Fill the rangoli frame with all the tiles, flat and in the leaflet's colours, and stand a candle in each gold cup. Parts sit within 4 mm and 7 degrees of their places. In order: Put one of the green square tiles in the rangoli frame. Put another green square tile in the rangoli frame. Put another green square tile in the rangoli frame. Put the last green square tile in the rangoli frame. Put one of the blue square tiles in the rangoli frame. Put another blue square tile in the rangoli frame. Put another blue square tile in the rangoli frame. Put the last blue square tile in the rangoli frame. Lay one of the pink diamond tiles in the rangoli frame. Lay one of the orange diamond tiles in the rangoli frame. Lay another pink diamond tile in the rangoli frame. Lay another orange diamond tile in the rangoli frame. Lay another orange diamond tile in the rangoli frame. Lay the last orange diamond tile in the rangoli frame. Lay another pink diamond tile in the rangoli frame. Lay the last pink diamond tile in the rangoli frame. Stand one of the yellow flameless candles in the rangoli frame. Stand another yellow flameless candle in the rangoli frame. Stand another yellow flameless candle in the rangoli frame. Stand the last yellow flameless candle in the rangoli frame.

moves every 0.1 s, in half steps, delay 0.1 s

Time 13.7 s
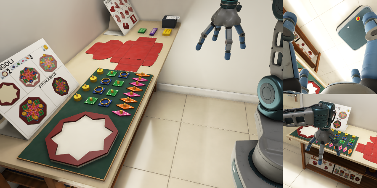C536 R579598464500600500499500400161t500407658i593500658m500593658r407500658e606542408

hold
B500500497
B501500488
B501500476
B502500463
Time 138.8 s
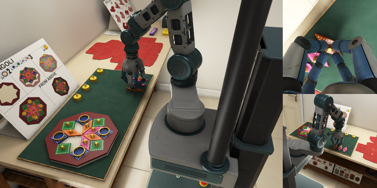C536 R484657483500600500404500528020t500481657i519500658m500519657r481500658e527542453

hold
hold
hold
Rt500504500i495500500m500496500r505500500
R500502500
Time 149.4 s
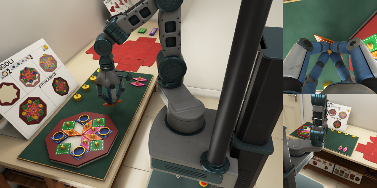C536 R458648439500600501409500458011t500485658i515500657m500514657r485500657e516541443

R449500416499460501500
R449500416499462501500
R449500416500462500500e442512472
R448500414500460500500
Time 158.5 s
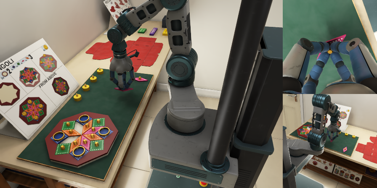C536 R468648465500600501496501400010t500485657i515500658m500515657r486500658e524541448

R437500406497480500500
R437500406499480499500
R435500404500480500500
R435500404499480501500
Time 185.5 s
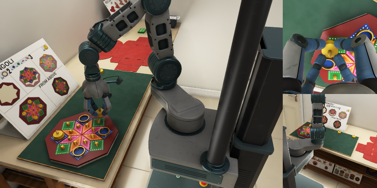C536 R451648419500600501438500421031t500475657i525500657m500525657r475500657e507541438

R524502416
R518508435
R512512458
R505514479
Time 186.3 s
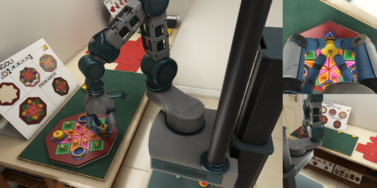C536 R455651404500600500438500421031t500475657i525500657m500525657r475500657e504541434

hold
hold
R500506500
R501514499
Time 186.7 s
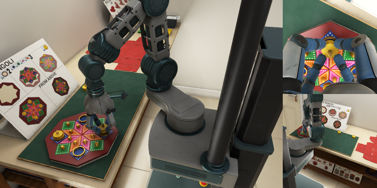C536 R455651404500600500438500421031t500475657i525500657m500525657r475500657e504541434

R501516499
R500512500
hold
hold
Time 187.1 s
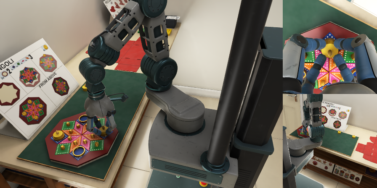C536 R455654404500600500438500421031t500475657i525500657m500525657r475500657e502542433

R500500500
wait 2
Rt500503499i493500497m500495498r506500497
R500502500t500499500i501500500m500499500r501500500
Rt500498500i502500500m500502500r498500500
R500500500t500496500i504500500m500504500r496500500
R500488503t500494500i506500500m500506500r493500500
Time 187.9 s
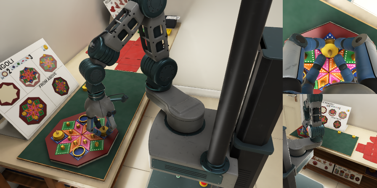C536 R455654404500600500438500421036t500473657i527500658m500527657r473500657e502542432

R498476507
R495466524
R492462544r499500500
R488470568
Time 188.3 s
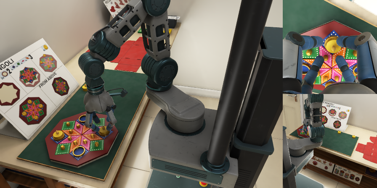C536 R454648409500600500438500421045t500468657i532500658m500532657r467500658e507541436

R484482587
R481494602
R481498607
R481500610
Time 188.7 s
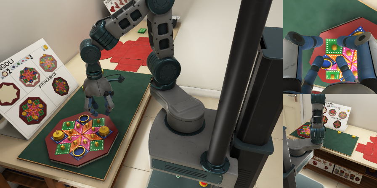C536 R450645429500600499438500421046t500468657i533500658m500532657r467500658e510541440

R481500610
R481500610e490510530
R481500610
R483500611
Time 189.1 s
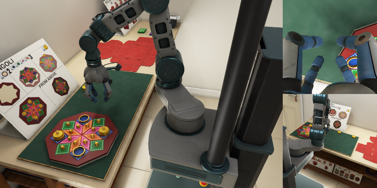C536 R446645453501600499438500421046t500468657i533500658m500532657r467500658e508543446

R478500610
R478500610
R481500610
R480500609
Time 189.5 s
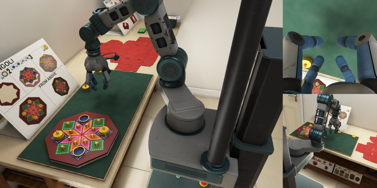C536 R442645476501600499438500421046t500468657i533500658m500532657r467500658e502546454

R480500609
R478500610
R480502609
R480502609
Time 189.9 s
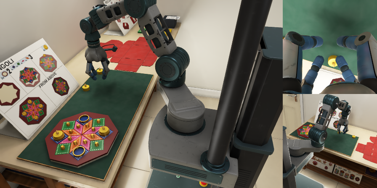C536 R438645499501600499439500421046t500468657i533500658m500532657r467500658e494552465

R480500609
R481500604
R481500596
R485506576
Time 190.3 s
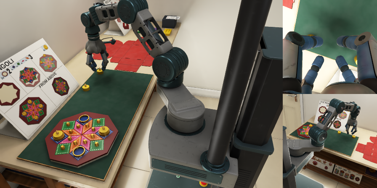C536 R434645519501600499438500421046t500468657i533500658m500532657r467500658e488559473

R489510555
R492514530
R496514513
R497510503
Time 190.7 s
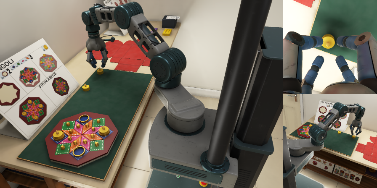C536 R432648529500600499438500421046t500468657i533500658m500532657r467500658e483567480

R499502501
hold
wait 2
R499514501
R499526501
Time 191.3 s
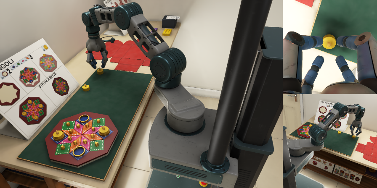C536 R432648529500600500438500421046t500468657i533500658m500532657r467500658e483568481

R499536501
R499536501
R500530503
R499522501
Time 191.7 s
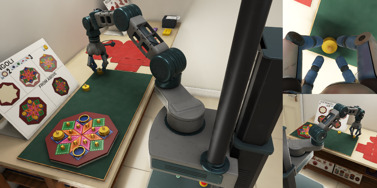C536 R432656530500600500438500421046t500468657i533500658m500532657r467500658e482571482

R500512500
hold
hold
Rt500504501i494500500m500496501r505500500
hold
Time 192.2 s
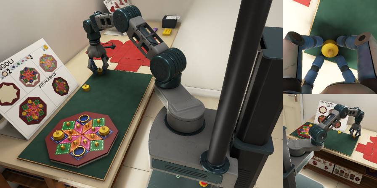C536 R432658530500600500438500421045t500468657i532500658m500532657r468500658e481571482

Rt500504500i494500500m500495500r505500500
Rt500506500i494500500m500494500r505500500
Rt500506500i494500500m500494500r505500500
Rt500503500i499500500m500494500r501500500
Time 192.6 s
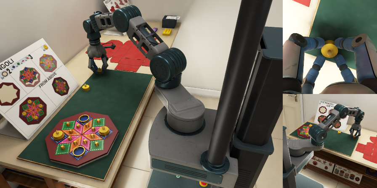C536 R432658530500600500438500421035t500473658i526500658m500527658r473500658e481571482

Rt500502499i495500498m500496498r505500498
Rt500506497i490500495m500491495r510500496
Rt500509495i485500493m500487493r514500494
Ri486500494
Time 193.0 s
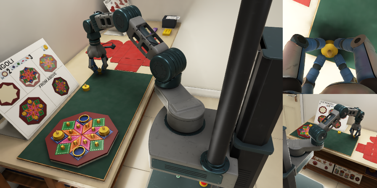C536 R432658530500600500438500421032t500475658i525500658m500525658r474500658e481571482

R500498497
R500488489t500508497m500488495
R500476477e513482487
R501462455e520468475
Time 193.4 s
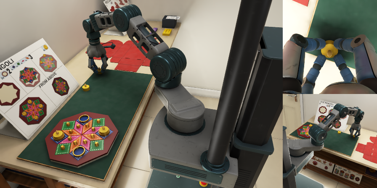C536 R432655528500600500438500421031t500475657i524500658m500525657r475500658e483569481

R500456434
R497464408
R496478392
R499490387
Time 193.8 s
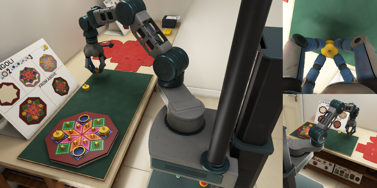C536 R431648510500600501438500421031t500475657i524500658m500525657r475500657e487559470

R499496387
R498498385
R496500384
R498500385
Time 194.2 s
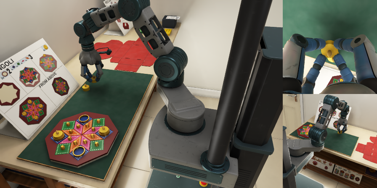C536 R431648486500600501438500421031t500475657i524500658m500525657r475500657e491551459

R498500385
R496500387
R496500387
R498500385
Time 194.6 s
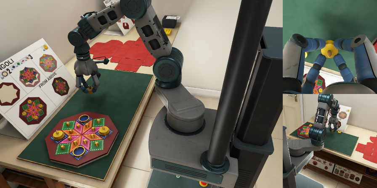C536 R431648462500600501438500421031t500475657i524500658m500525657r475500657e493547449

R498500385
R496500387e502496465
R498500391
R499504404
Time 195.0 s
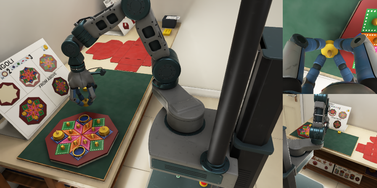C536 R431648438500600501438500421031t500475657i524500658m500525657r475500657e493546441

R499510418
R498514443
R501514466
R500508486
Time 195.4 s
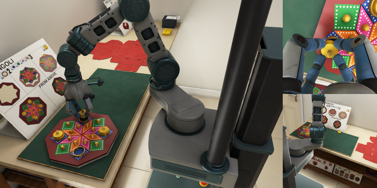C536 R430651425500600500438500421031t500475657i524500658m500525657r475500657e490546436

hold
hold
hold
hold
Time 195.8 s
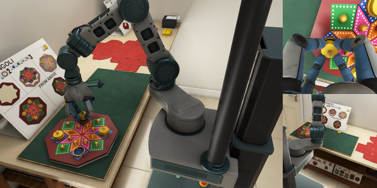C536 R430651424500600500438500421031t500475657i524500658m500525657r475500657e490546436

R500508500
R500514497
R500516497
R500512500
hold
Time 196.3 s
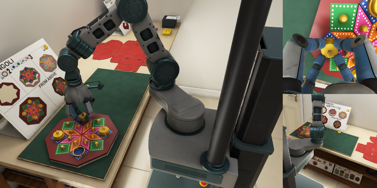C536 R430653424500600500438500421031t500475657i524500658m500525657r475500657e488547435

R500502500
hold
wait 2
Rt500504499i493500498m500494498r507500498
R500502500t500501500i501500500m500501500r501500500
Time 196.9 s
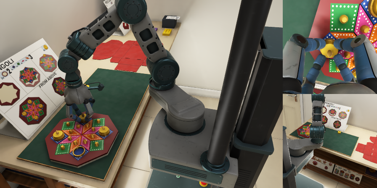C536 R430654424500600500438500421031t500475657i525500658m500525657r474500658e488547435

Rt500498500i502500500m500502500r498500500
R500500500t500496500i504500500m500504500r496500500
R500490503t500493499i507500499m500506499r494500499
R500478508t500495500m500506500
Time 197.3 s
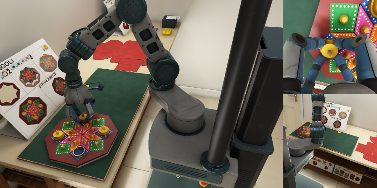C536 R430654424500600500438500421038t500471657i528500658m500528658r471500658e488547435

R497464525m500504500r497500500
R492460544i501500500
R487468571
R486482592
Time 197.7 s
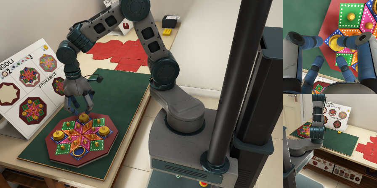C536 R429647431500600500438500421046t500467657i533500657m500533657r468500658e491546438

R483492606
R481498613
R481500616
R481500616
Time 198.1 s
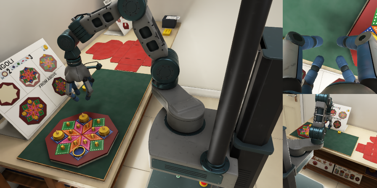C536 R425645456500600500438500421047t500467657i532500657m500533657r467500658e489548447

R481500613
R481502610
R483506597
R486510580
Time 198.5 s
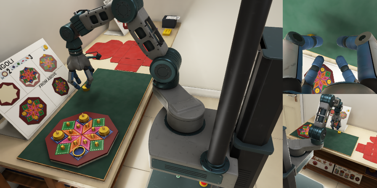C536 R421645477501600499438500421047t500467657i532500657m500533657r467500658e485552454

R491514554
R494514534
R497508514
R499502504
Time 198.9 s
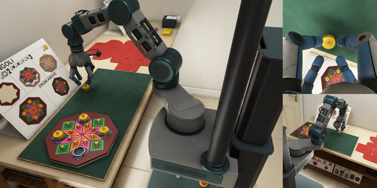C536 R420648488500600500438500421047t500467657i532500657m500533657r467500658e480556460

hold
hold
R500514500
R500528500e498512507
R500536500
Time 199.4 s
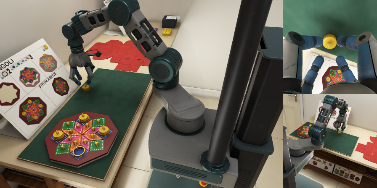C536 R419650488500600500438500421047t500467657i532500657m500533657r467500658e480558461

R499536501
R499530501
R500522500
hold
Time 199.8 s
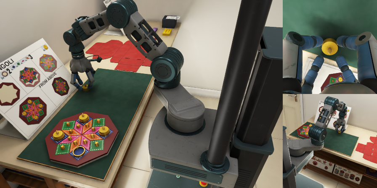C536 R419657488500600500438500421047t500467657i532500657m500533657r467500658e478560462

R500502500
hold
R500500500
hold
Rt500505500i495500500m500495500r505500500
hold
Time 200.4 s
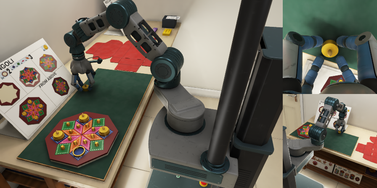C536 R419658488500600500438500421046t500467657i532500657m500533657r468500658e478560462

Rt500505500i495500500m500495500r506500500
Rt500505500i495500500m500495500r506500500
Rt500505500i495500500m500495500r506500500
Rt500502500i498500500m500495500r503500500
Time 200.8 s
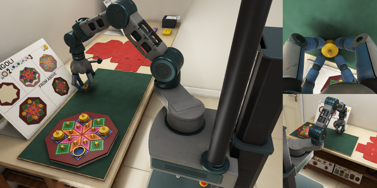C536 R419658488500600500438500421034t500474658i527500658m500527658r474500658e478560462

Rt500502499i496500498m500497498r504500498
Rt500505497i492500496m500492496r509500495
Rt500508496i487500494m500488494r513500494
hold
R499494499
R500482497
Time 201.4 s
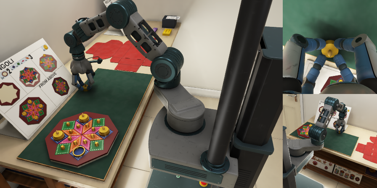C536 R419658488500600500438500421031t500475657i525500657m500525657r475500657e478560462

R502464484
R506448466
R508440442
R510440421
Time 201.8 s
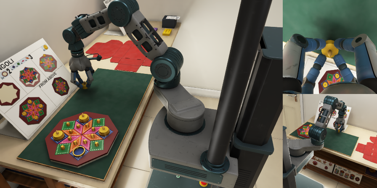C536 R420651484500600500438500421031t500475657i525500657m500525657r475500657e481556459

R513450404
R515466394
R516482390
R515492389
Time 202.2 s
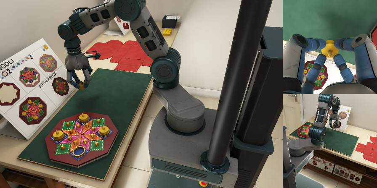C536 R423640463500600501438500421031t500475657i525500657m500525657r475500657e489548448

R515498389
R515500389
R516500390
R516500390
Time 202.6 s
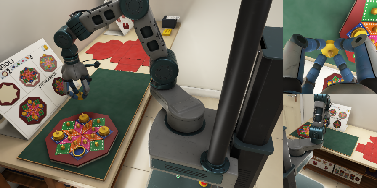C536 R426640439500600501438500421031t500475657i525500657m500525657r475500657e493545439

R515500389
R515500389
R515500389
R516500390e492504469
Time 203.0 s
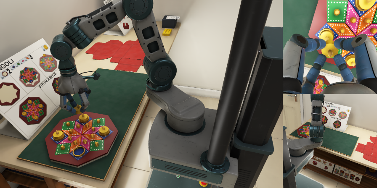C536 R430640416500600501438500421031t500475657i525500657m500525657r475500657e492543432

R515506391
R516514393
R513526398
R513540413
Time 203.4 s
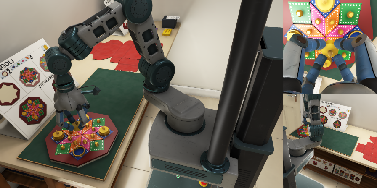C536 R433641395500600500438500421031t500475657i525500657m500525657r475500657e490544426

R510544435
R506538458
R503524477499500501500
R500510492
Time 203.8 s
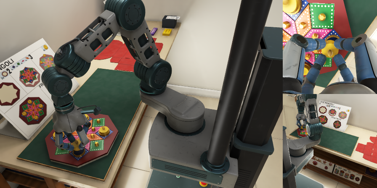C536 R435650380500600500438501421031t500475657i525500657m500525657r475500657e484547417

hold
R500500500
hold
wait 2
R501506501
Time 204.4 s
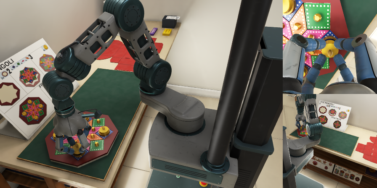C536 R435651380500600500438500421031t500475657i525500657m500525657r475500657e484547416

R501514501
R501516501
R500512500
hold
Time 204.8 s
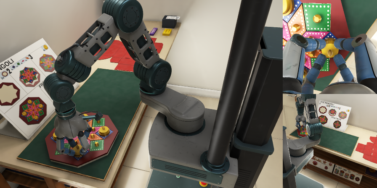C536 R435654380500600500438500421031t500475657i525500657m500525657r475500657e483547416

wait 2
R500502500t500503499i494500498m500494498r506500498
Rt500501500i499500500m500501500r499500500
Rt500498500i502500500m500502500r498500500
R500498500t500496500i504500500m500504500r496500500
